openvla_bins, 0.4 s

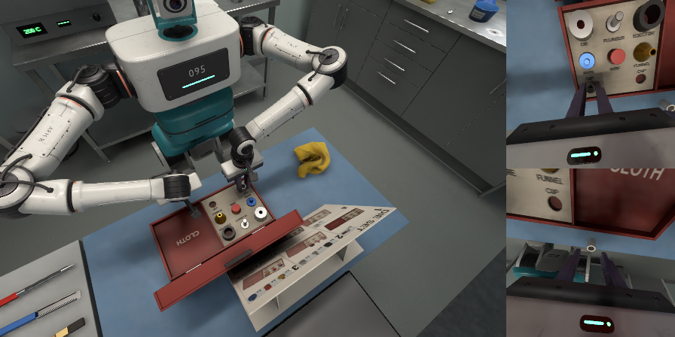R -256 77 810, -27 12 95, -86 42 -30, 49. L -37 67 849, -2 55 83, -86 42 -30, 21. Base. Camera 783, 2 -55 -83

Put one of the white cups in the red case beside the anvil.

128 131 133 128 128 128 98 128 129 129 127 128 128 65 128 128 128
